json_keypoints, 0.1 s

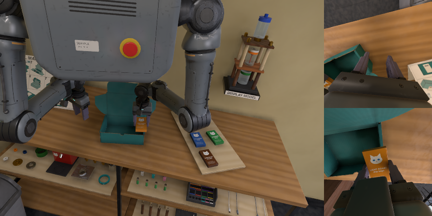R 304 -122 118, 0 0 -100, -5 -100 0, 57. L 315 178 163, 9 -1 -100, 64 76 5, 50. Base. Camera -571 -55 836, 81 -15 -57, -12 -99 10
{"right": {"points": [303.5, -122.1, 237.8, 305.6, -83.9, 117.8, 301.7, -160.4, 117.8]}, "left": {"points": [304.2, 178.8, 282.6, 337.1, 204.3, 164.7, 292.2, 150.9, 161.3]}, "base": [0.0, 0.0, 0.000]}

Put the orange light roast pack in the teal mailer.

{"right": {"points": [323.1, -61.6, 236.8, 325.8, -24.8, 116.8, 320.8, -98.5, 116.8]}, "left": {"points": [304.5, 179.0, 282.7, 337.3, 204.4, 164.8, 292.4, 151.0, 161.5]}, "base": [0.1, -0.1, 0.000]}
